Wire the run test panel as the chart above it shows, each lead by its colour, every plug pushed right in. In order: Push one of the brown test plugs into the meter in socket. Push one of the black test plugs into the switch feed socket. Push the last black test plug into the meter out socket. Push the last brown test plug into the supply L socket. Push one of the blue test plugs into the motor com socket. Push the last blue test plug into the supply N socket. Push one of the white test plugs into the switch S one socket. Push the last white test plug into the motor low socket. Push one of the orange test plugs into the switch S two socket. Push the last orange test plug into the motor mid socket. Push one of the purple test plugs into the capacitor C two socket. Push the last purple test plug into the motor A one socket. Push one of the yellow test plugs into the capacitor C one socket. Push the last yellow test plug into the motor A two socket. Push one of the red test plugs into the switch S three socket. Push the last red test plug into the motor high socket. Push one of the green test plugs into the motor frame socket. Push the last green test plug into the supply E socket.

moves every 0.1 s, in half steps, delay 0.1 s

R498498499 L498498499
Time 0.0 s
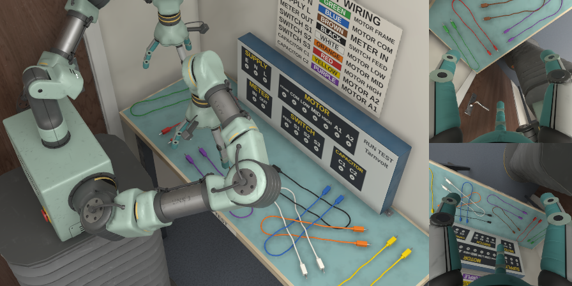C548 R489758484500600500446500584142t500418647i571541647m429541647e513721423 L465757561500600500554500416142t500582647i571459647m429459647e407717597

R498492499 L496492498
R498478499e501482503 L496478498e503482499
R496462498e501464503 L496462498e503464499
R496450498e501452503 L498450499e504452500
R496452498e504454502 L498452499e504454500
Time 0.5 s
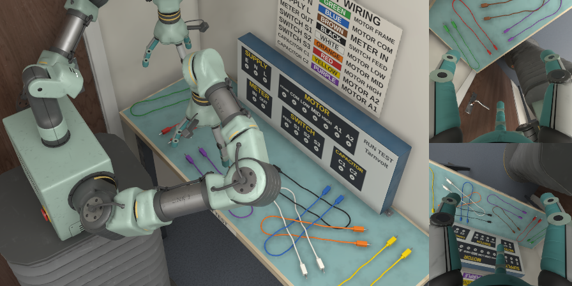C548 R489755484500600500446500584142t500418647i571541647m429541647e513717423 L465754561500600500554500416142t500582647i571459647m429459647e407713596

R496468498 L498468499
hold
L498494499
hold
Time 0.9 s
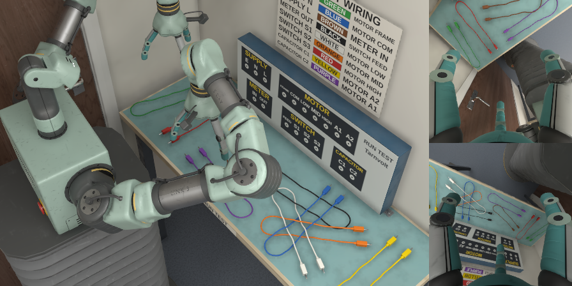C548 R489750484500600500446500584142t500418647i571541647m429541647e513713423 L465749561500600500554500416142t500582647i571459647m429459647e407709597

hold
hold
B500498501
B502490503
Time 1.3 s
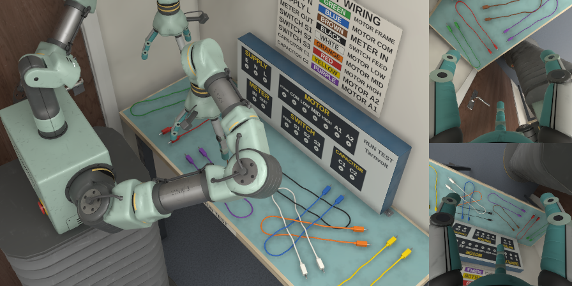C548 R489750484500600500446500584142t500418647i571541647m429541647e513713423 L465749561500600500554500416142t500582647i571459647m429459647e407709596

B506478506
B510465510
B512454513
B514446515
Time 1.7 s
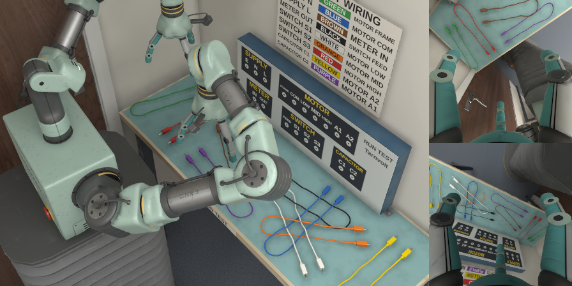C548 R498750479500600500444500583142t500418647i571541647m429541647e524714416 L472749554500600500556500417142t500582647i571459647m429459647e415709587

R504498493 B516441516
B516440517
B515442516
B514447515
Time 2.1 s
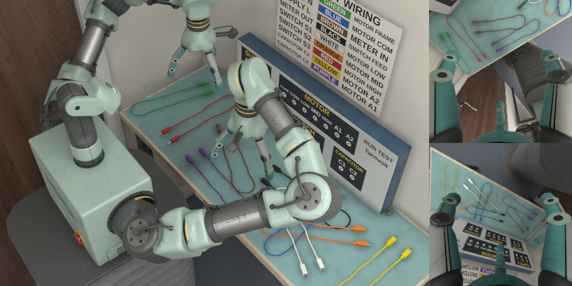C548 R517750465500600500440500580142t500418647i571541647m429541647e545713406 L488749540500600500560500420142t500582647i571459647m429459647e427709571

B512455513
B509465510
B506478506
hold
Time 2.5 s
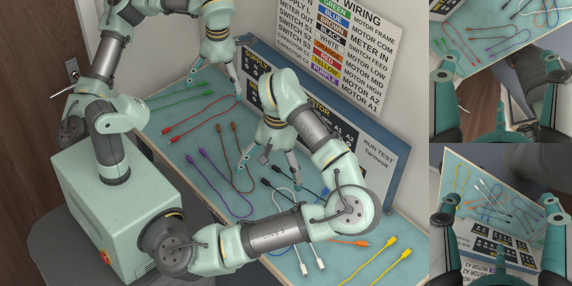C548 R530750458499600500438499578142t500418647i571541647m429541647e559713401 L498749532499600500562501422142t500582647i571459647m429459647e435709562

hold
hold
hold
hold
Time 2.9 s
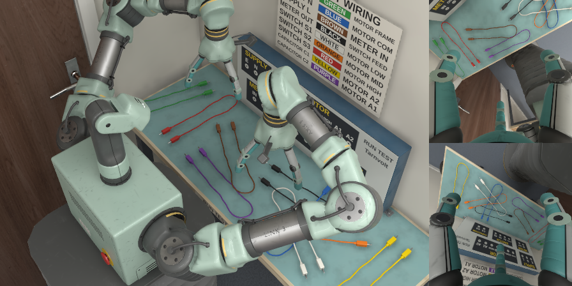C548 R527749460500600500438500578142t500418647i571541647m429541647e559713400 L496749533500600500562500422142t500582647i571459647m429459647e436709562

hold
hold
hold
hold
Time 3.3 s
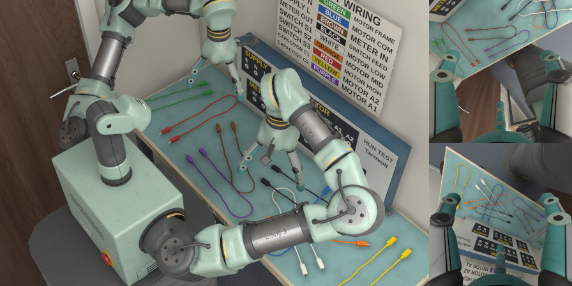C548 R529750458500600500438500578142t500418647i571541647m429541647e559713400 L498749532500600500562500422142t500582647i571459647m429459647e436709562

R497500501502498501500t500501500i499500500m501500500 L492498502497500498500t500499500i499501500m501501500
R515512491511486512500t500509500i492496500m508496500 L487498509484502495500t500491500i492505500m508505500
R539530479526470523500t500512500i490494500m510494500 L483498515469506490500t500488500i490506500m510506500
R562546468539458532500t500511500i491494500m509494500 L484498525454506483500t500489500i490505500m510505500
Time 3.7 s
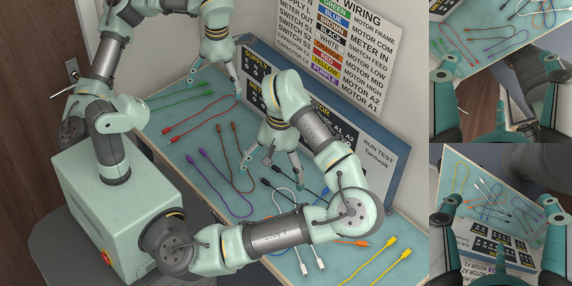C548 R531751458495600504433493574132t500426647i564537647m436537647e561717396 L496749533502600494561494421132t500574647i564463647m436463647e434712564

R576556465551454532500t500508499i491495499m509495499 L484498533446506478500t500492500i491505500m509505500
R582562459558456527500t500506500i491495500m509495500 L484498540442504473500t500494500i490505500m510505500
R584562453565460520500t500505500i491495500m509495500 L485498547440502467500t500495500i490506500m510506500
R582560445570466509500t500506500i490494500m510494500 L485494550442498461500t500495500i491506500m509506500
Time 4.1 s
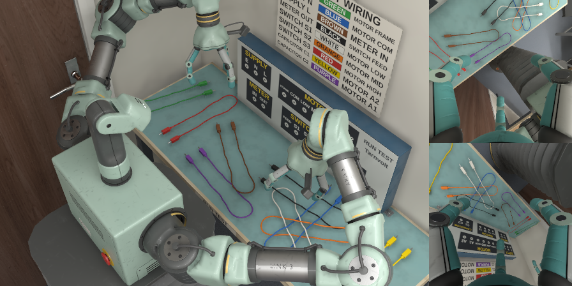C548 R543761453474592529422463549109t500435647i553531647m447531647e563737373 L495749538514592464556463426108t500565647i553469647m447469647e424725572

R580556439574472499500t500507500i490494500m510494500 L486492553444494458500t500493500i490506500m510506500
R578550436574480487500t500508500i490494500m510494500 L488492554445488456500t500492500i490506500m510506500
R575542436574488480500t500508500i490494500m510494500 L489492555446482454500t500492500i490506500m510506500
R573532440572498472500t500508500i490494500m510494500 L491494556448476455500t500492500i490506500m510506500
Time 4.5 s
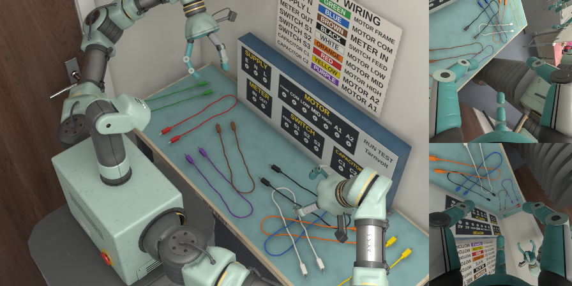C548 R555769445470575559416450520085t500444647i542524647m458524647e551751348 L494747546536571440546431445085t500556647i541476647m459476647e411740577

R571524443571506466500t500508500i490494500m510494500 L493496552448470458500t500492500i489506500m511506500
R571516450566514463500t500508500i489494500m511494500 L496498547450466464500t500491500i489506500m511506500
R573512456562522461500t500511500i489494500m511494500 L501502540451464469500t500489500i489506500m511506500
R574512464557532462500t500512500i489494500m511494500 L505506529449462475500t500488500i489506500m511506500
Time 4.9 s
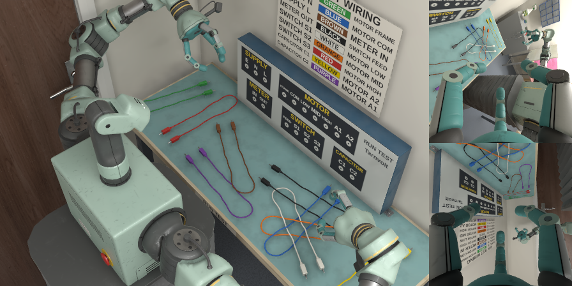C548 R567772438485552584408461507059t500455647i529517647m471517647e535751331 L494746553559544432536410474059t500545647i529483647m471483647e399752577

R577516471552540466500t500512500i491494500m509494500 L510510518448462482500t500488500i495503500m505503500
R578524481545546474500t500512500i495497500m505497500 L515514502446462488500t500487500i495503500m505503500
R579532491536550480500t500513500i496498500m504498500 L520516491444464491500t500487500i496502500m504502500
R574544502527552486500t500503499i495497498m505497498 L523516479442464494500t500496499i494504498m506504498
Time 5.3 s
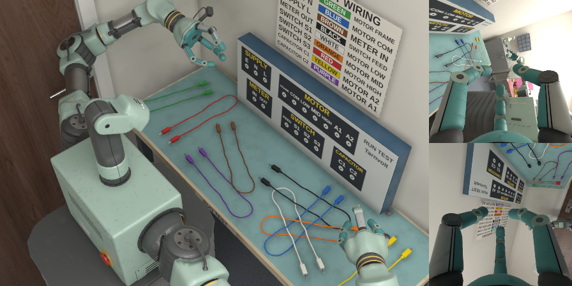C548 R580775435511528595406473519036t500470647i521512647m479512647e528751325 L497748555575519437531405508037t500529647i522487647m478487647e389761575

R568556512517550492500t500512495i483490491m518490491 L524518470440466498500t500487495i481511491m519511491
R556568523505544496500t500503499i497498499m503498499 L523516463438468501500t500495498i495503498m505503498
R545572533494540499500t500513496i488493494m511493494 L522516462440470502500t500486496i488507494m513507494
R533568542485532498500t500497502i509505504m490505504 L521512463442472502500t500502502i510494504m490494504
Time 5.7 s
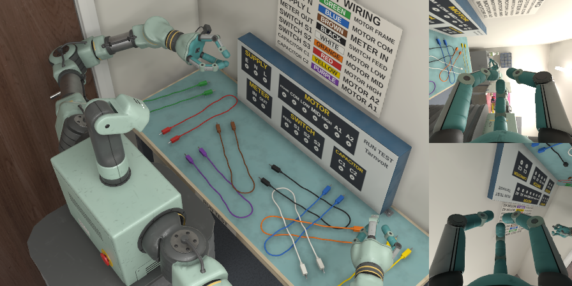C548 R591784437535522591412474540016t500479644i512507643m488507643e531755327 L501750550585500448526413543013t500519644i511494643m489494643e383766573

R523558545480526494500t500498502 L519512469447472502500t500504503
R515554547472520492500 L518512478451470503500
R507552549465514488500i505503502m496503502 L519512488455466505500m495497502
R500552545456508484500 L518516502461460506500
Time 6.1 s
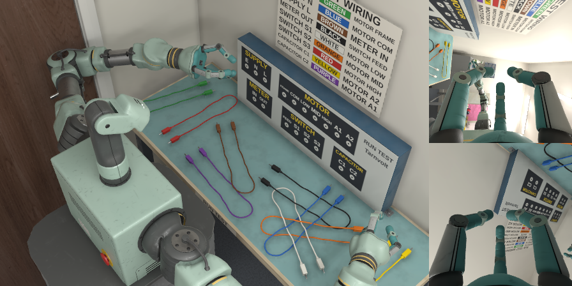C548 R595793445547531582417484554029t500477646i519511646m480511646e539756334 L505752547593489464518430569029t500523647i519489646m481489646e381769572

R492548540449502480500 L517518518470456507500
R488538530442494476500 L513526539481450512500
R483530523435486471500 L508536559491446518500e505456508
R483518513431480466500 L498552579504440528500
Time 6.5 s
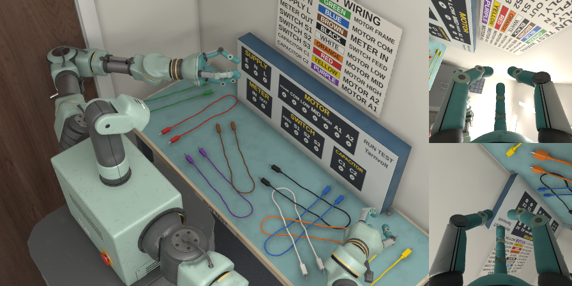C548 R594801450551547571416510554030t500477646i520511646m480511647e546757342 L508756552599491490503441580030t500523647i520488646m480488647e381764573

R482510503428474464500 L487570596512438541500
R483502494428468464500 L469584606524440555500
R486496484428464464500 L453596610531444567500
R487490480429460463500 L433604604536454579500
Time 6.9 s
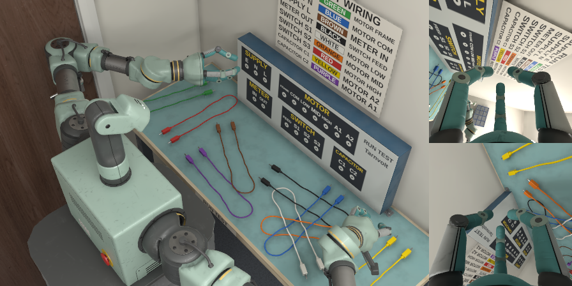C548 R592803450552563558415543530030t500477646i520511646m480511647e550755347 L505769569596514522493432573030t500523647i520488646m480488647e380757573

R490484475431458464500 L416608593536462589500
R489480472432456465500 L400604577532476596500
R490478470435456469500 L390600559529488601500
R489478469438456471500 L385590541522500601500
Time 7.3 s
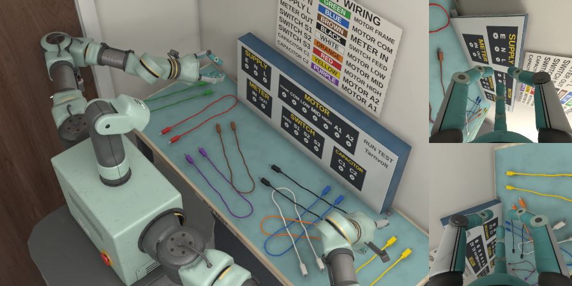C548 R590801445553572545423563491030t500477646i520511646m480511647e552752349 L491787583575550543518422560030t500523647i520488646m480488647e378752572

R490478470442458476500 L385580522515510597500
R490482478455468481500 L408556508507512575500
L442532502502510546500
hold
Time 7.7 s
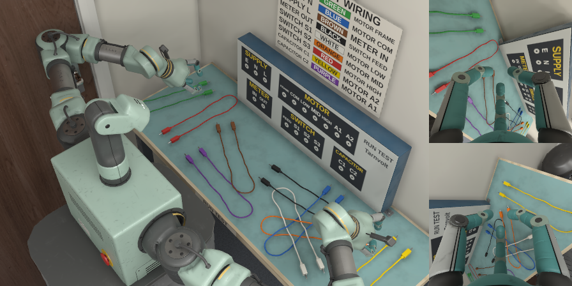C548 R589799441554576536435565460030t500477646i520511646m480511647e553750350 L475798586549575545553434553030t500523647i520488646m480488647e377750572

hold
R499498497500498500500
hold
hold
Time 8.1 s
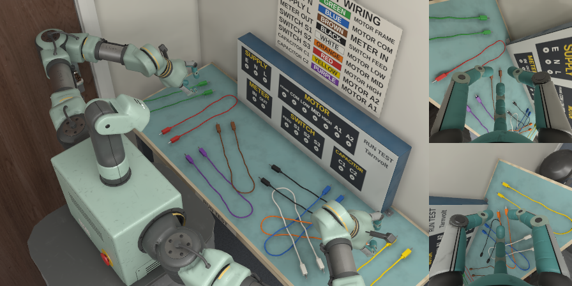C548 R589798441554577535436564458030t500477646i520511646m480511647e553750350 L474799586547577544556436553030t500523647i520488646m480488647e377750572

R497496498500500500500
hold
hold
hold
R498498499
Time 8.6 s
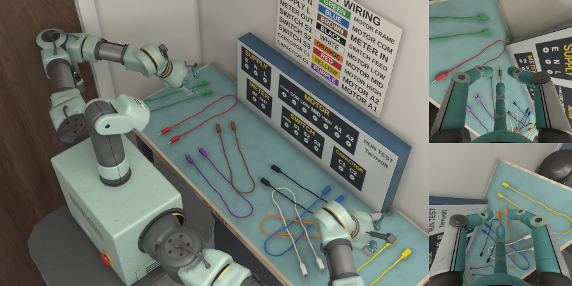C548 R589798441554577535436564458030t500477646i520511646m480511647e553750350 L474799586547576544555436553030t500523647i520488646m480488647e377750572

hold
L497496498
R497496498
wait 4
E504488
E512465
E521440
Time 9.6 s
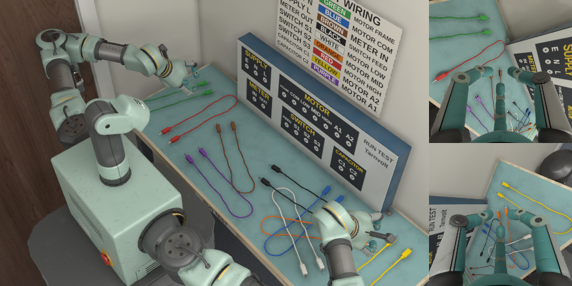C548 R589798441554577535436564458030t500477646i520511646m480511647e552750350 L474799586547576544555436553030t500523647i520488646m480488647e377750572

E525429
E521441
hold
hold
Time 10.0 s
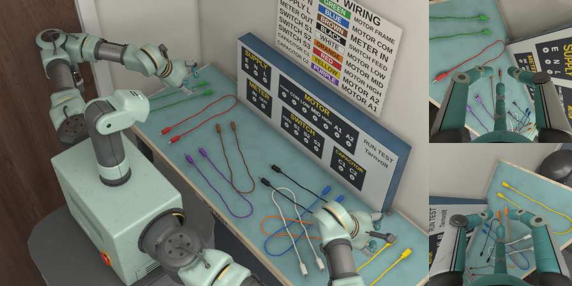C548 R589798441554577535436564458030t500477646i520511646m480511647e552750350 L474799586547576544555436553030t500523647i520488646m480488647e377750572

hold
hold
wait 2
L504500495500498500500
L522514485503488500500
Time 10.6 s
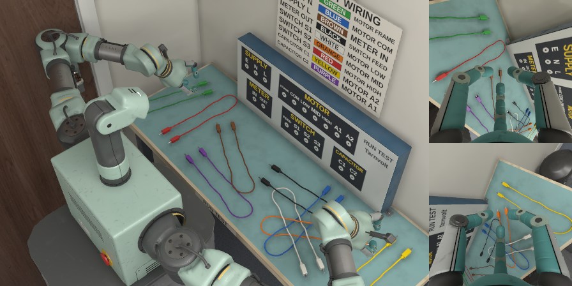C548 R589798441554577535436564458030t500477646i520511646m480511647e552750350 L474799586547576544555436553030t500523647i520488646m480488647e377750572

L548532472504474498500
L575544457508456496500e665508539
L595546448509442495500e715518535
L606544441511432493500
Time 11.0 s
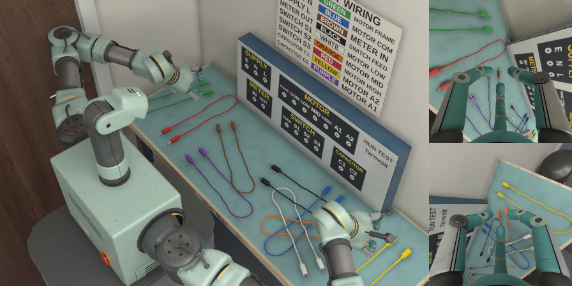C548 R588798441554577535436564458030t500477646i520511646m480511647e552750350 L481804582540575552547434559030t500523647i520488646m480488647e397750577

L610542439512426492500
L606550441515424494500
L601558447517422495500
R497496498 L588580457518422496500
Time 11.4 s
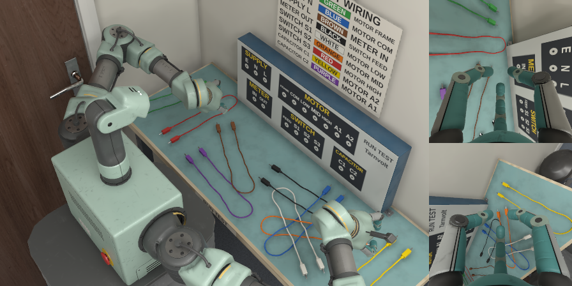C548 R589798441554577535436564458030t500477646i520511646m480511647e552749350 L497812574518571568520430568030t500523647i520488646m480488647e437751573

L572602470515426497500
L548612484512440497500
L525604497508460499500
L508574503
